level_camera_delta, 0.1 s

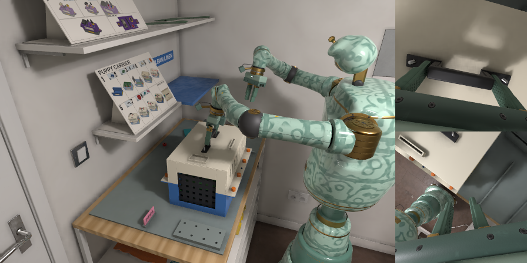R 250 450 1251, -22 97 -12, -48 0 88, 31. L 55 571 1085, -18 98 6, 35 1 94, 110. Base. Camera 1728, -1 45 89, 100 1 0

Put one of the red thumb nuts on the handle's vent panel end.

R500500500 L500479499 B500500500
